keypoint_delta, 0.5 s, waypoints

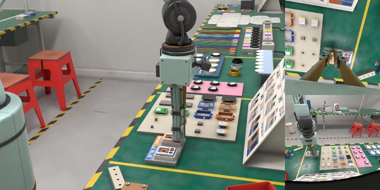R 86 518 1001, 0 100 0, -28 0 -96, 12. Camera 1371, -1 37 93, 100 4 0

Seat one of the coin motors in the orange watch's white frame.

R501495500501499504498499494
